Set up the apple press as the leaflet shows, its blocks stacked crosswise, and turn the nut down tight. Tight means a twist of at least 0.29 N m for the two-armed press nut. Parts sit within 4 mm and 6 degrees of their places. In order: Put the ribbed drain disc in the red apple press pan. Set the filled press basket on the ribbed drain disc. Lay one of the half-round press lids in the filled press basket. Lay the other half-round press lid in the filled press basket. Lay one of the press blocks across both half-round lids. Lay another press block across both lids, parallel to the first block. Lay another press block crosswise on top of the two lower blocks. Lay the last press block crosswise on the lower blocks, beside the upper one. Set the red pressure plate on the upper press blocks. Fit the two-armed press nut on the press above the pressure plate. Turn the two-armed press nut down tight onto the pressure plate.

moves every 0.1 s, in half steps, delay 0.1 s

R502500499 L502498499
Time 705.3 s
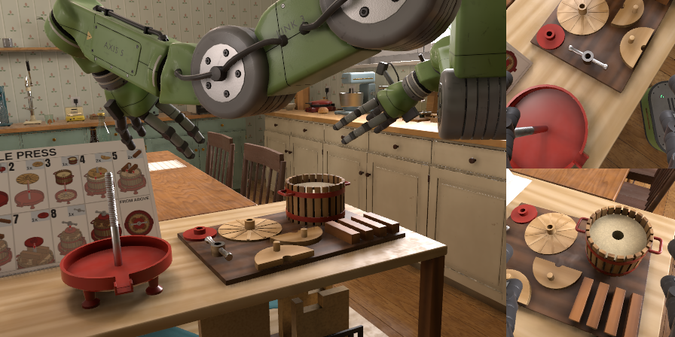C512 R561534501442557558568496573126t518426647i518574647m482574647r482426647e574514393 L456530447531578555584505446126t518574647i518426647m482426647r482574647e498501370

B501499495
B504497484
R502498499 B507494467
B510491451
B513489439
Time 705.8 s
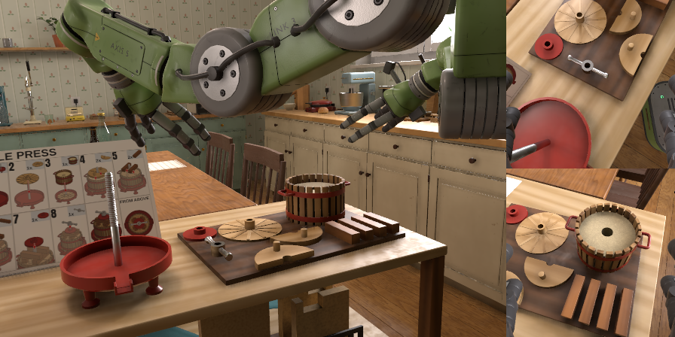C512 R570533504447557562574496567126t518426647i518574647m482574647r482426647e574514397 L461529459535577552579505439126t518574647i518426647m482426647r482574647e497501380

B515487431
L504500503 B516486427
B515486427
B514488433
B512490443
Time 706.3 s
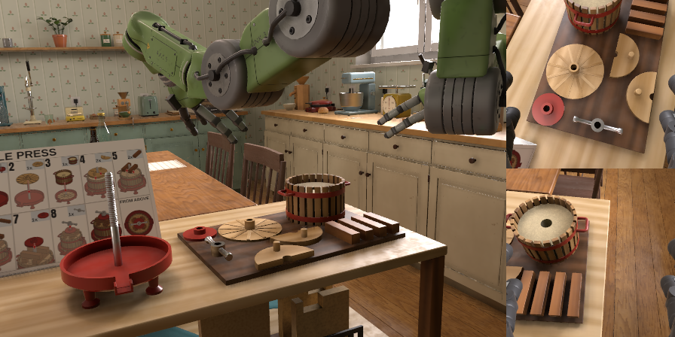C512 R599534514464557573588496547126t518426647i518574647m482574647r482426647e576514407 L482530497547578541561505421126t518574647i518426647m482426647r482574647e497501411

B509492456
B506495472
B502498488
hold
hold
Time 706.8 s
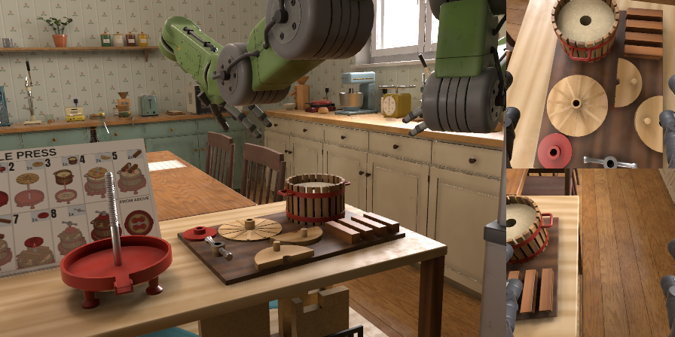C512 R610534515470557576592496539126t518426647i518574647m482574647r482426647e578514411 L493530509551578537554505416126t518574647i518426647m482426647r482574647e499501421

hold
hold
hold
hold
hold
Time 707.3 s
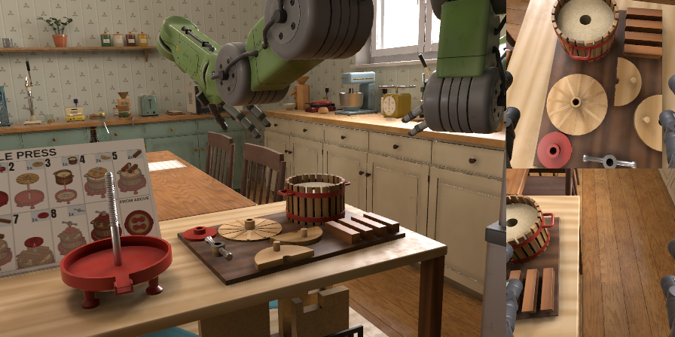C512 R610534515470557576592496539126t518426647i518574647m482574647r482426647e578514411 L492530508551578537554505416126t518574647i518426647m482426647r482574647e499501421

hold
hold
R501502497 L501502497
R501514497e502516499 L501514497e498514501
R502530499e502532499 L502530499e498532501
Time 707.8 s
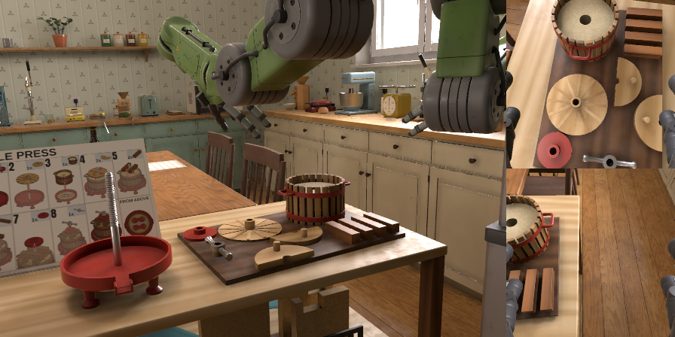C512 R610535515470557577592496539126t518426647i518574647m482574647r482426647e578515411 L492531508551578537554505416126t518574647i518426647m482426647r482574647e499502421

R502544499e502544499 L502546499e500544500
R500554500e499544498 L500552500e500546500
R501554497e499546498 L501554497e500548500
R501546497e500546500 L501546497e500546500
R501542497e502546499 L501542497e500546500
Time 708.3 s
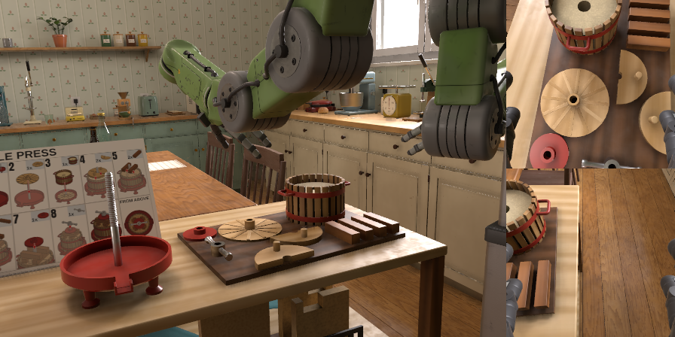C512 R610547515470557576592496539126t518426647i518574647m482574647r482426647e578526411 L492544508551578537554505416126t518574647i518426647m482426647r482574647e499514421

R501546497e502546499 L501544497e498546501
R501546497e502546499 L502544499e498546501
R502544499e502546499 L502544499e498544501
R502542499e502546499 L502542499e500544500
R502538499e503544501 L501538497e498542501
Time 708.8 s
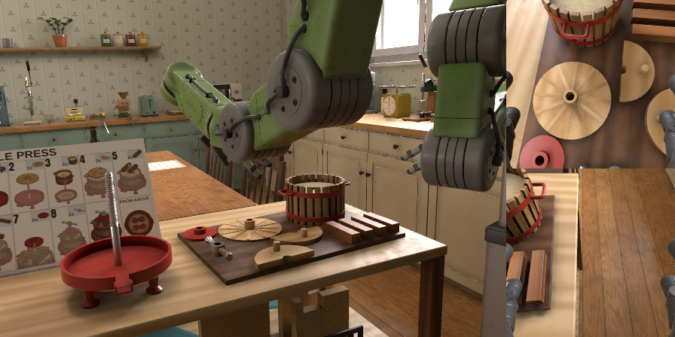C512 R610559515470557576592496539126t518426647i518574647m482574647r482426647e578538411 L492555508551578537554505416126t518574647i518426647m482426647r482574647e499525421

R501528497e503542501 L501526497e497538504
R501514497e503526501 L501512497
hold
hold
hold
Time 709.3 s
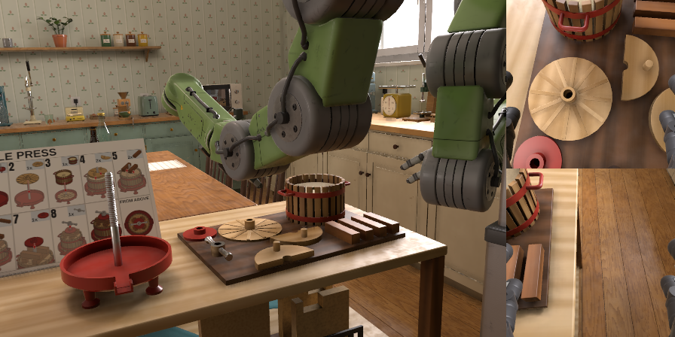C512 R610563515470557576592496539126t518426647i518574647m482574647r482426647e578544411 L492559508551578537554505416126t518574647i518426647m482426647r482574647e499530421

hold
R499496503502496495500t500502500i500498500m500498500r500502500 L501502502501502506500t500498500i500502500m500502500r500498500
R496490506501490488500t500508500i500492500m500492500r500508500 L503506505502504513500t500492500i500508500m500508500r500492500
R494484510502484481500t500512500i500488500m500488500r500512500 L505510506502508521500t500488500i500512500m500512500r500488500
R492482515503480476500t500511500i500489500m500489500r500511500 L506512508504512529500t500489500i500511500m500511500r500489500
R491480518503476471500t500508500i500489500m500489500r500511500 L508514512504514534500t500492500i500511500m500511500r500489500
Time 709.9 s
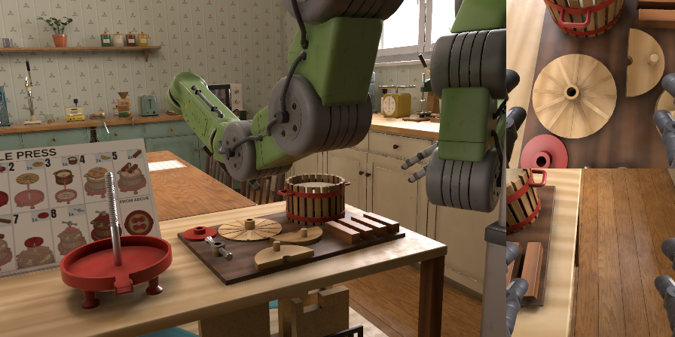C512 R609561516470559575588487546111t518436647i518564647m482564647r482436647e582545412 L493561509544582536550511414112t518564647i518436647m482436647r482564647e502531422

R491478518505474470500t500506500i500489500m500489500r500511500 L506514512502514535500t500494500i500511500m500511500r500489500
R489478519505474470500t500505500i500489500m500489500r500511500 L506514512500514536500t500495500i500511500m500511500r500489500
R488480517503474471500t500505500i500489500m500489500r500511500 L506516512500514536500t500495500i500511500m500511500r500489500
R488478517503474471500t500507500i500489500m500489500r500511500 L506516512500516536500t500493500i500511500m500511500r500489500
R488480517504472473500t500508500i500489500m500489500r500511500 L508516512499516534500t500492500i500511500m500511500r500489500
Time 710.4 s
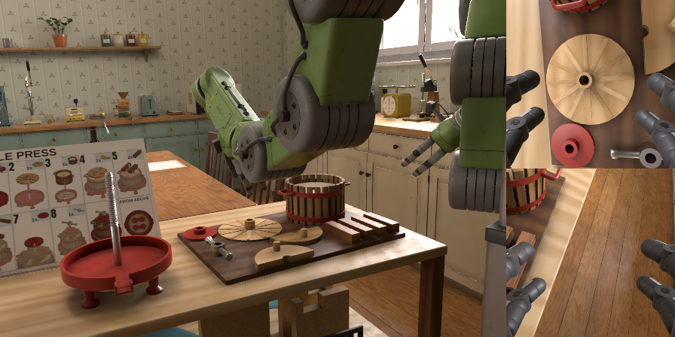C512 R606556521470565570569464563085t518446647i518547647m482547647r482453647e592547417 L493565513521592533532525409086t518554647i518452647m482452647r482548647e508533425

R488478520504472473500t500509500i500489500m500489500r500511500 L508514512498516535500t500491500i500512500m500512500r500488500
R489480519504472473500t500509500i500488500m500488500r500512500 L506516512498514535500t500491500i500505500m500505500r500495500
R489480519504472473500t500509500i500488500m500488500r500512500 L505516511496514536500t500491500i500505500m500505500r500495500
R487482518503470474500t500508500i500487500m500487500r500513500 L507516510495516534500t500492500
R487482518503470474500t500511499i500494499m500494499r500506499 L508514512493516535500t500498499i500506499m500506499r500494499
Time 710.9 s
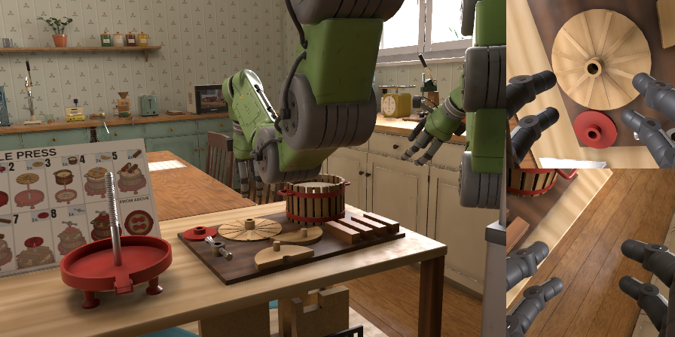C512 R603551527469570565540448575054t518460647i518530647m482530647r482470647e599549426 L494570516496596529510529405060t518540647i518464647m482464647r482536647e515535427

R487482518503470476500t500512499i500494499m500494499r500506499 L506516512493516535500t500488498i500520496m500520496r500480496
R485482519505470475500t500512500i500496500m500496500r500504500 L505518511492514533500t500496500i500501500m500501500r500499500
R485482519503470476500t500502500i500495499m500495499r500505499 L505516511492514533500i500495501m500495501r500505501
R484484517504470478500t500510497i500481494m500481494r500519494 L505518511490514534500
R482486518504468478500t500504500i500499500m500499500r500501500 L505518511490514534500
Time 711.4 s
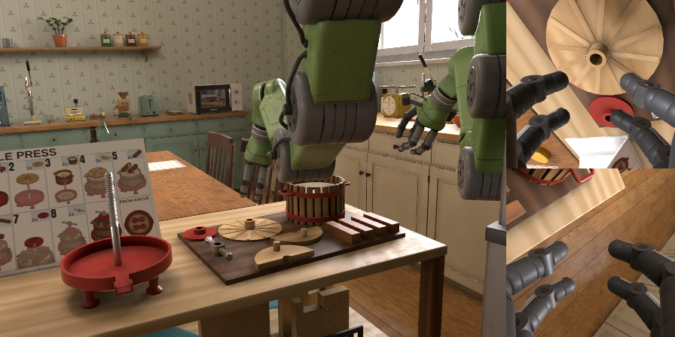C512 R599547532469575558507440580032t518473646i518521646m482521646r482479646e603548438 L495574520472593524489522403048t518533647i518469647m482469647r482531647e521535431

R480488517506468477500t500508498i500492498m500492498r500508498 L505520511488514533500
R479490515506468477500t500499502i500509503m500509503r500491503 L505518511488514533500
R478492514504468478500 L505520509487514531500
R476494514504468478500 L505520509489512528500
R473496514505468479500 L501518506492508520500
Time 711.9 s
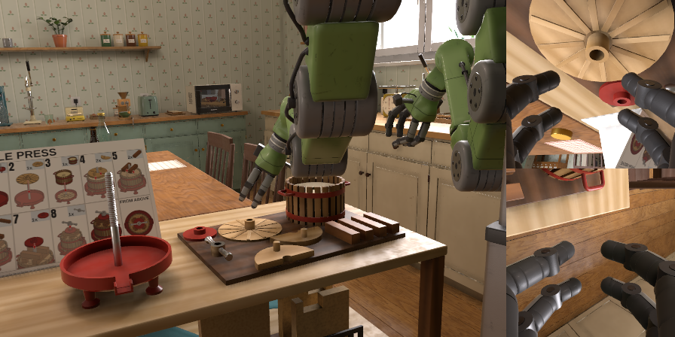C512 R594545537469579553472439574026t518478647i518520646m482520646r482480646e605546447 L495579523449584519473505404051t518533647i518466647m482466647r482534647e527534434

R473496514505468479500 L497518504496504513500
R475496513505466479500e498500535
R475496513505466479500e498500535
R475498513506466481500e497500533 Le500500500
R473498514506466481500
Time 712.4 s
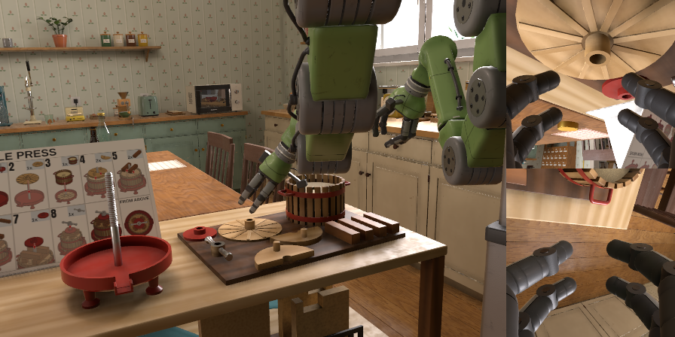C512 R586545541469583547438445557028t518478647i518522647m482522647r482478647e604546455 L495582524442580518470500405051t518533647i518466647m482466647r482534647e528534436

R475500513506466481500
R475502513506466481500
R475502513504466482500
R473502514504466482500
R473500514505466484500
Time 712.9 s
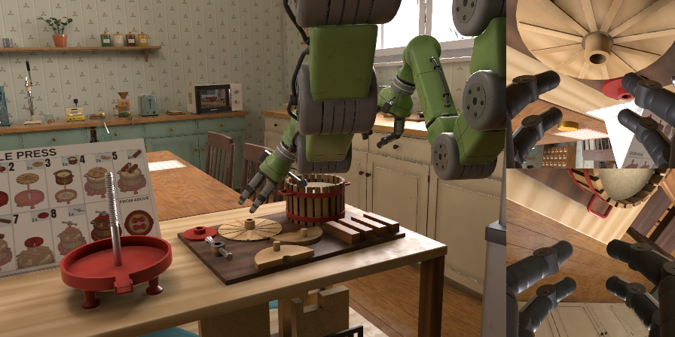C512 R581546545470586542418454535028t518478647i518522647m482522647r482478647e602544463 L495582524442580518470500405051t518533647i518466647m482466647r482534647e528533435

R475502513505466484500
R475504513503464485500
R476504514503464485500
R476504514506464486500
R475504513506464486500
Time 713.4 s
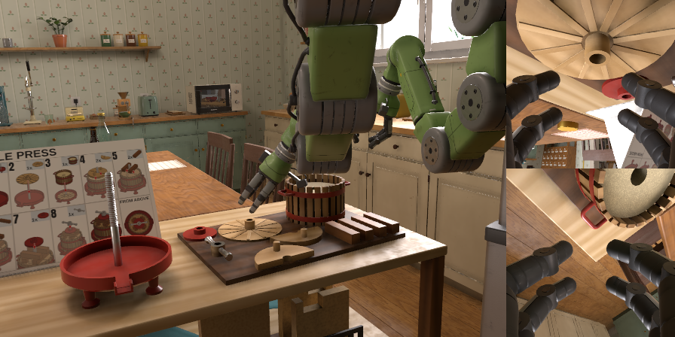C512 R574547549470589535406466505028t518478647i518522647m482522647r482478647e600542470 L495582524443580518470500405051t518533647i518466647m482466647r482534647e528533435

R477504512504464487500
R476504514504464487500
R478506514504464487500
R478506514505464488500e491488522
R476506514505462488500e490488521
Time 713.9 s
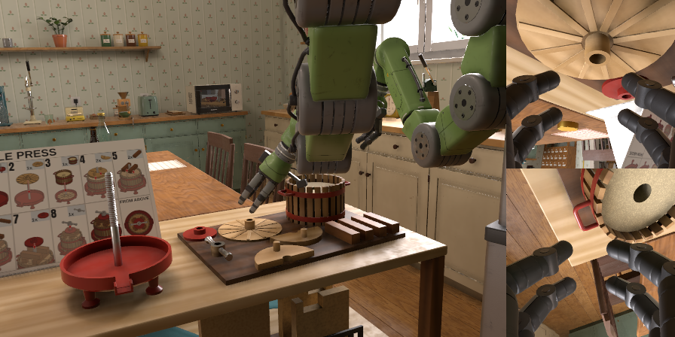C512 R568549553471591529406478473028t518478647i518522647m482522647r482478647e597540476 L495582524443580518470500405051t518533647i518466647m482466647r482534647e528533435

R476506514505462488500e489488523
R478506514504462489500
R478506514504462491500
R478508514504462491500
R478508514504464491500
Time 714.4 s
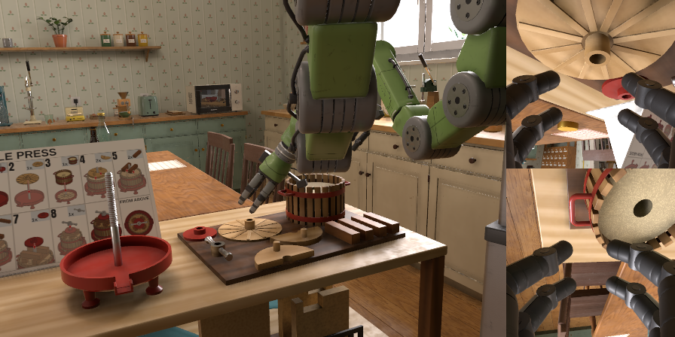C512 R562552557470593522419488442028t518478647i518522647m482522647r482478647e594537482 L495582524443580518470500405051t518533647i518466647m482466647r482534647e528533435

R478508514505464493500
R478508514505462493500
R478510514505460493500
R478508514505462493500
R480508513504464494500
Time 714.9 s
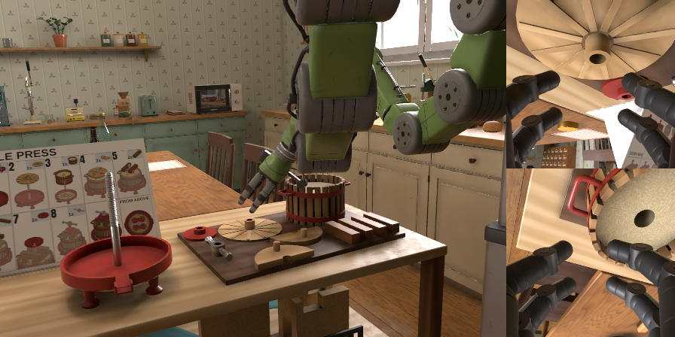C512 R557555561471594515443496418028t518478647i518522647m482522647r482478647e591535488 L495582524443580518470500405051t518533647i518466647m482466647r482534647e528533435

R481508512504466495500
R484506508504472495500
R489504505503480496500
R496500500502490499500
hold
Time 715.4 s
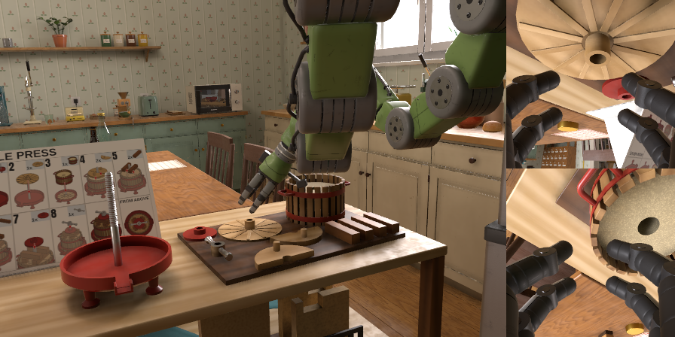C512 R553557564471595510465499406028t518478647i518522647m482522647r482478647e589533492 L495582524443580518470500405051t518533647i518466647m482466647r482534647e528533435

hold
hold
hold
hold
R498496496 L500498496
R499494494
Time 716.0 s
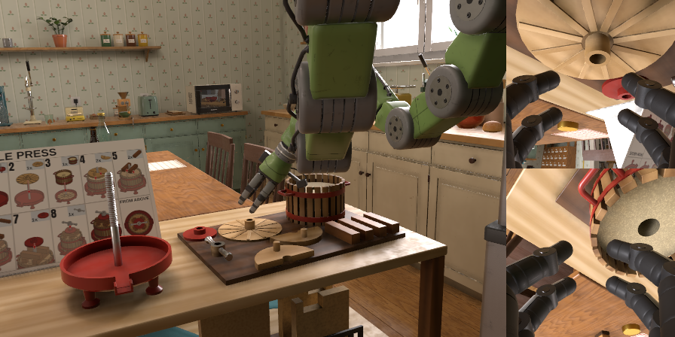C512 R553557564471595511465500406028t518478647i518522647m482522647r482478647e589533492 L495582524443580518470500405051t518533647i518466647m482466647r482534647e528533435

L500498496
hold
hold
hold
L488514495500502500500t500495500i500505500m500505500r500495500
L481528494
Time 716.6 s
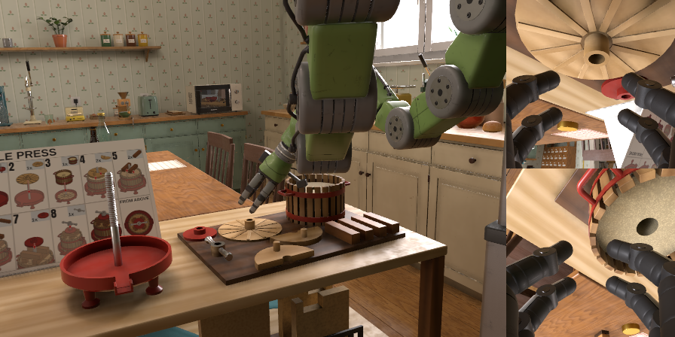C512 R553557564471595511465500406028t518478647i518522647m482522647r482478647e589533491 L495583524443580518470500405050t518533647i518467647m482467647r482533647e528534435

L478536493i500505500m500505500r500495500
L481534498t500493499i500510498m500510498r500490498
L484534499t500499500i500502500m500502500r500498500
L489528501500502500500
L495518498
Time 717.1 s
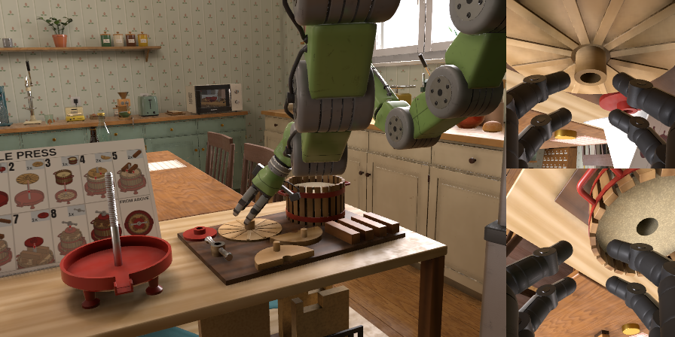C512 R553557564471595511465500406028t518478647i518522647m482522647r482478647e589533491 L490592524443580518469500405037t518527647i518474646m482474646r482526646e526534435

hold
hold
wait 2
Lt500497500i500503500m500503500r500497500
R499498498 Lt500491500i500509500m500509500r500491500
Lt500488500i500512500m500512500r500488500
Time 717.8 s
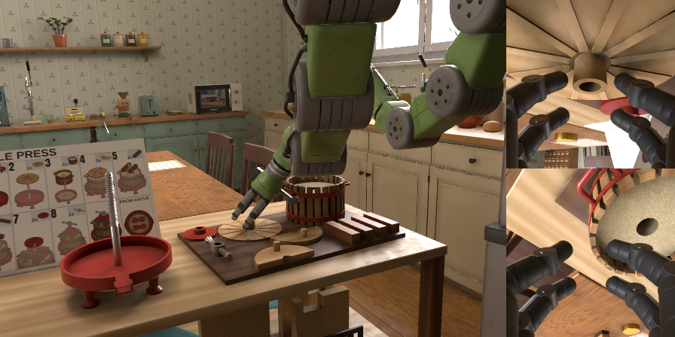C512 R553557564471595511465500406028t518478647i518522647m482522647r482478647e589533492 L490593524443580519469500405033t518524647i518475647m482475647r482525647e526534435

Lt500488500i500513500m500513500r500487500
Lt500494498i500510497m500509497r500491497
Lt500485492i500525488m500521489r500479489
Lt500475485i500538477m500530480r500470480
Lt500472485i500538477m500527483r500473483
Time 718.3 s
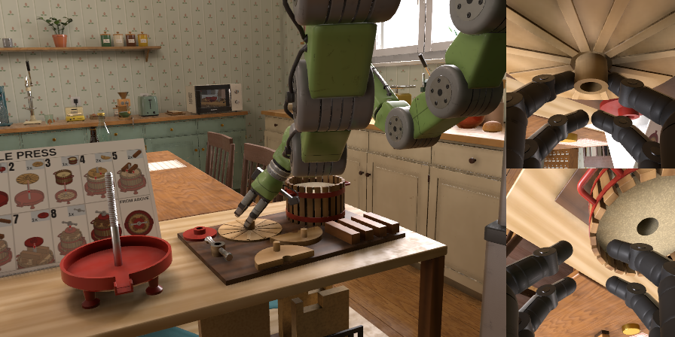C512 R552557564471595511465500406028t518478647i518522647m482522647r482478647e589533492 L490593524443580519469500405021t518519646i518482646m482495641r482505641e526534435

L499494498t500470485i500540477m500525485r500475485
L501478497
L497458495
L487434484500498500500
L474418471500494500500
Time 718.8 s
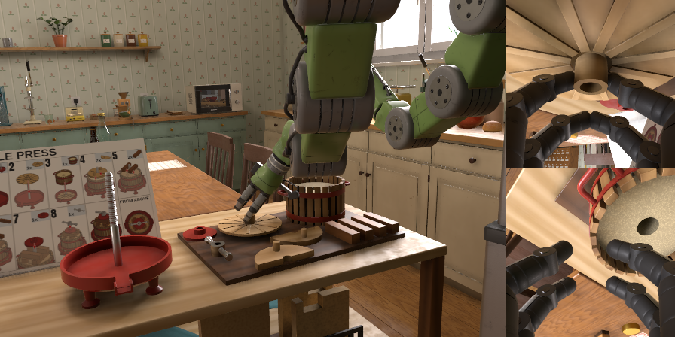C512 R552557564471595511465500406028t518478647i518522647m482522647r482478647e589533492 L489586523443580519469500405020t518518646i518482646m482495641r482505641e526535434

L459410456500492500500
L448414446500490500500
L440422439498488501500e476510479
L436428436498488501500e475508481
L435432434498486501500e473504482
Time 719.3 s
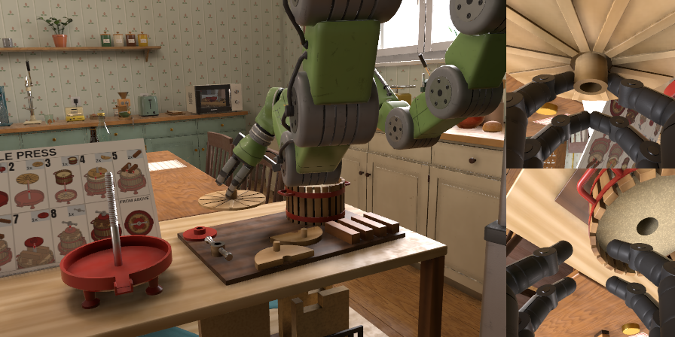C512 R552557564471595511465500406028t518478647i518522647m482522647r482478647e589534492 L476566510442580514477500403020t518518646i518482646m482495641r482505641e521538427

L434432432500486500500e473498487
L433434431500486500500
L432436429498486501500
L431436430498486501500
L431436430498486501500
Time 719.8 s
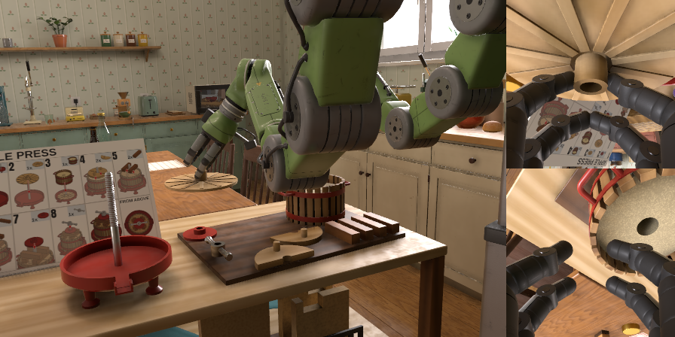C512 R552557564471595511465500406028t518478647i518522647m482522647r482478647e589534492 L459549493440580507488500401020t518518646i518482646m482495641r482505641e514537423

L431438430500486500500
L432440429500486500500
L432442427500488500500
L429444426498488501500
L428450424498486501500
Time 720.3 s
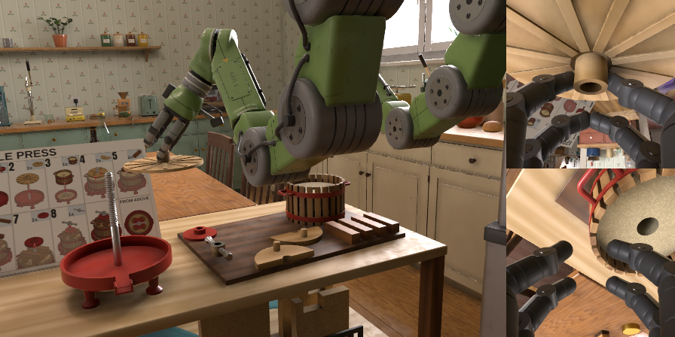C512 R552557564471595511465500406028t518478647i518522647m482522647r482478647e589534492 L439533473440580500500500400020t518518646i518482646m482495641r482505641e505532420

L427460423500484500500e460486491
Re499498503 L427474423500486500500e458496488
L430486428501486502500
L447504444499490503500
L468516463498494501500
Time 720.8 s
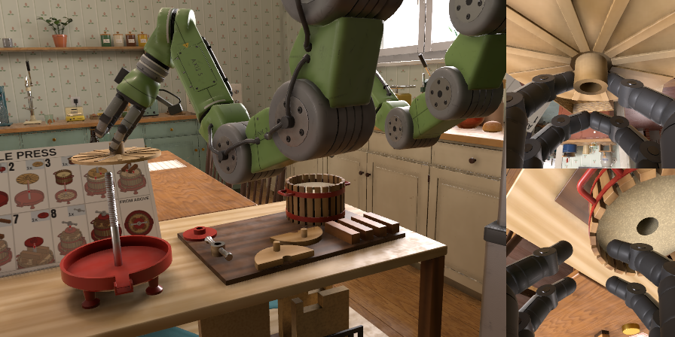C512 R552557564471595511465500406028t518478647i518522647m482522647r482478647e589533492 L424530458440580494510500401020t518518646i518482646m482495641r482505641e496531416

L486514482
L497504495500498500500
hold
hold
hold
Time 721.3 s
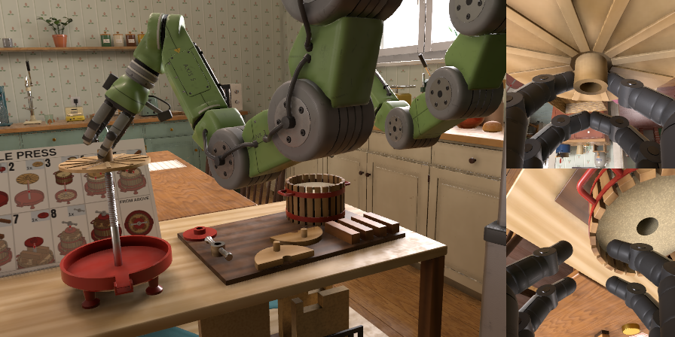C512 R552557564471595511465500406028t518478647i518522647m482522647r482478647e589533492 L422531456440580493511499401020t518518646i518482646m482495641r482505641e495532415

hold
L501512497502502499500
L501524497
L501528497502502499500
L501524497
L501528497
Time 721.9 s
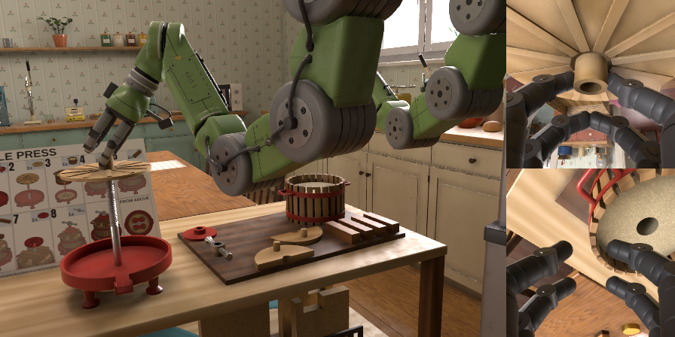C512 R552557564471595511465500406028t518478647i518522647m482522647r482478647e589533492 L422537456441580494510500401020t518518646i518482646m482495641r482505641e497535413

L501536497
L503558496
L501576497i500541476
L501588497
L501590497
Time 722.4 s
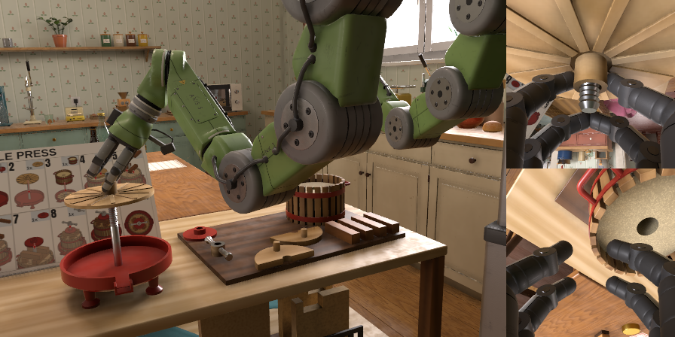C512 R552557564471595511465500406028t518478647i518522647m482522647r482478647e589533492 L422553456441580494510500401020t518518646i518482646m482495641r482505641e501542408

L501590497
L503590496
L503590496
L503588496
L501574497
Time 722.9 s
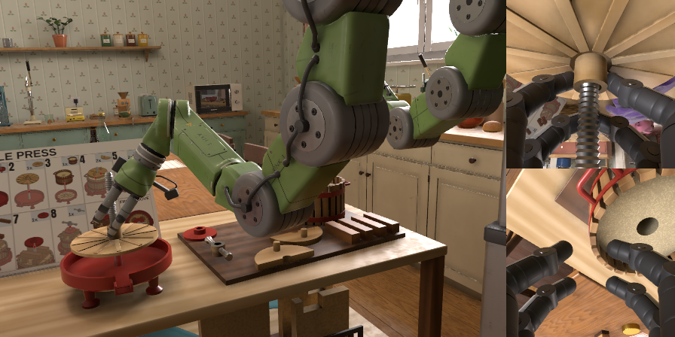C512 R552557564471595511465500406028t518478647i518522647m482522647r482478647e589533492 L422576456441580494510500401020t519518646i518482646m482495641r482505641e506549402

L501554497
L501534497
L501520497
L501510497
hold
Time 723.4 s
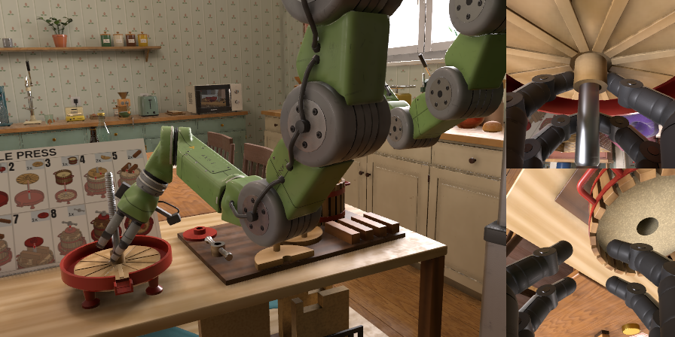C512 R552557564471595511465500406028t518478647i518522647m482522647r482478647e589533492 L422585456441580494510500401020t519518646i518482646m482495641r482505641e507550401

hold
R496508497 Lt500478490i500533483m500519489r500481489
R492522497 L501496497t500492497i500512496m500507497r500493497
R485536497 L510484497t500501500i500500501m500499500r500501500
R483544497 L521466501t500501500i500499500
R487540496 L534444501t500502500i500500499m500499500r500501500
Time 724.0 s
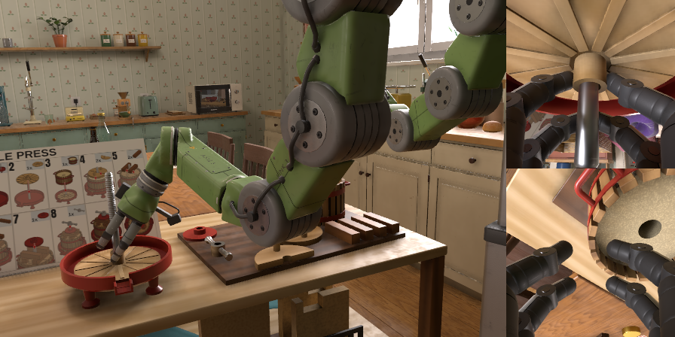C512 R550562564471595510465500406028t518478647i518522647m482522647r482478647e588536490 L423583456441580494510500401024t519519646i518479648m482493642r482507642e508550400

R492530497 L541432501t500502500i500499499m500498500r500502500
R496516497 L544426502t500507501i500494500m500487503r500513503
L549428504m500487501r500516503
L551430508499500498500t500504500m500488501r500516503
L553442516498504496500m500492501r500509502
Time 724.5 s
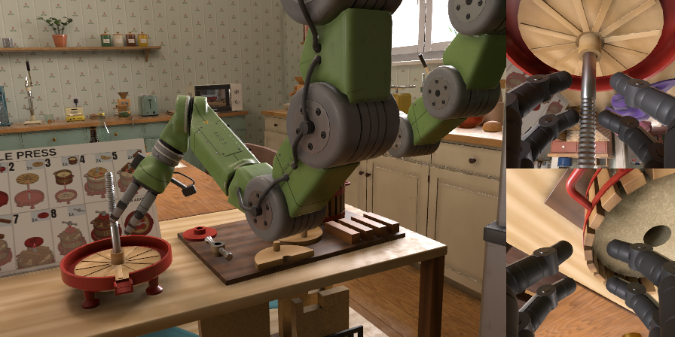C512 R548568564471595511465500406028t518478647i518522647m482522647r482478647e588538489 L434567457441580495510501400034t519525647i518475647m482479645r482520645e510548402

Re499496503 L564454533496510493500m500497501r500503501e506488529
L579468550495514491500
L585480562495518489500m500501500
L587490566494522488500m500501500
L588494567495524485500
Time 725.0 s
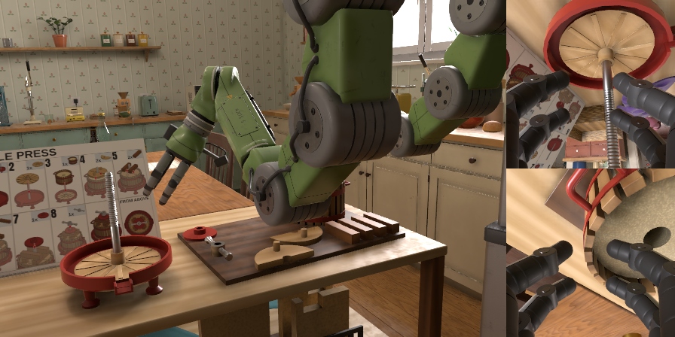C512 R548568564471595511465500406028t518478647i518522647m482522647r482478647e588538489 L452558468445584498498497400036t519526646i518474647m482474646r482526647e513544409

L589498569495524487500
L587500570496524488500
L586502568496524488500
L585502569498524487500
Re499496503 L585504569498524487500e518484545
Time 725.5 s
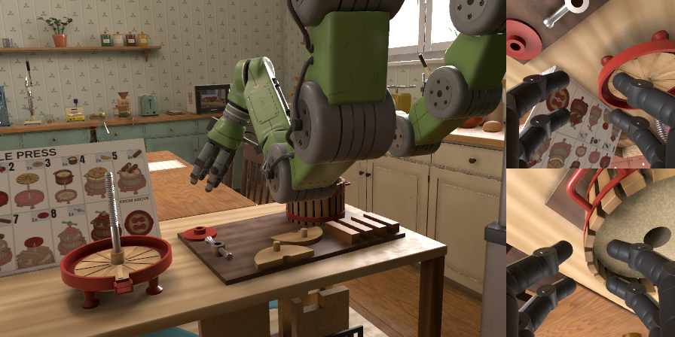C512 R549568564471595511465500406028t518478647i518522647m482522647r482478647e588538489 L475558486454589505477493403036t519526646i518474647m482474646r482526647e518538418

L586502568496526488500
L586502568497526490500
L584504567500526491500
L584504567502526490500
L584504567500526491500
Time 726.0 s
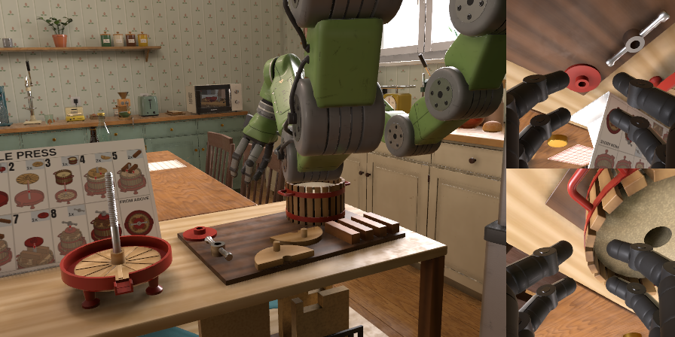C512 R549568564471595511465500406028t518478647i518522647m482522647r482478647e588537489 L497559505464593511456494411036t519526646i518474647m482474646r482526647e524533429

L584504567500526491500
L585508569502526490500
L582512568503526492500
L576520565503526492500
L566526559504522494500
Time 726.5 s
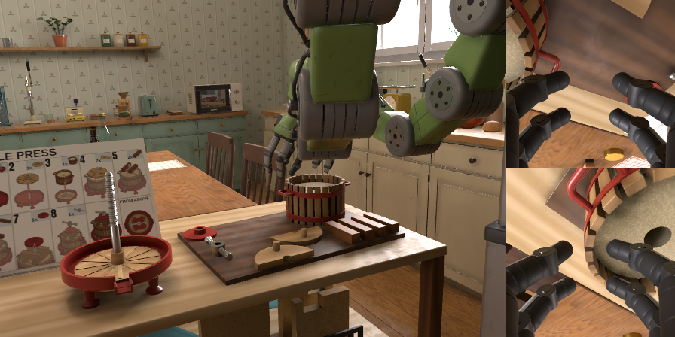C512 R549568564471595511465500406028t518478647i518522647m482522647r482478647e588537489 L519562523474595517436496423036t519526646i518474647m482474646r482526647e531525440

L544530543504516495500
L523528524505510497500
L506518508
hold
hold
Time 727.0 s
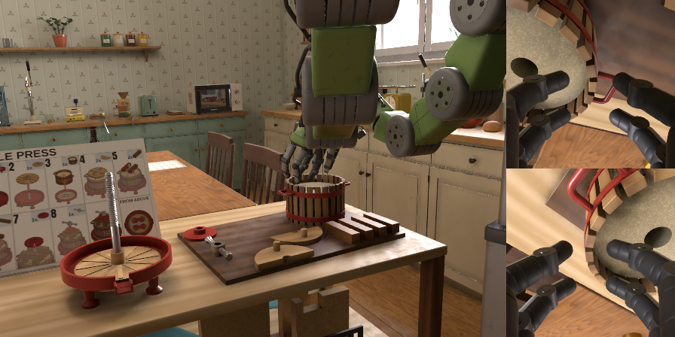C512 R549568564471595511465500406028t518478647i518522647m482522647r482478647e588537489 L528568532478595522429500430036t519526646i518474647m482474646r482526647e533524443

hold
R497514499 L497512499t500498500i500504500m500502500r500497500
R495528498 L494526501t500497500i500506499m500504499r500495499
R495536498 L492534502t500488497i500519494m500518495r500482495
R495530498502500499500 L494530501t500499500i500502499m500501500r500499500
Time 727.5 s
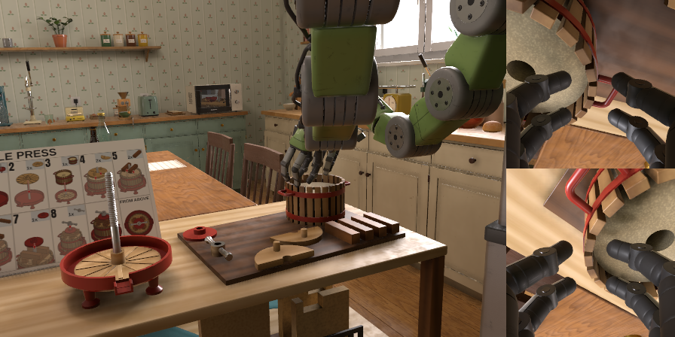C512 R548572564471595510465500406028t518478647i518522647m482522647r482478647e588539488 L527572532478595522429500430029t519523646i518478646m482477646r482522646e533525442

R496516497 L497518499t500491497i500513496m500513496r500487496
R498504496 Lt500504502i500492503m500494503r500507503
Lm500495502r500506502
hold
Rt500504500i500497500m500497500r500503500 Lt500498501i500502501m500501501r500498501
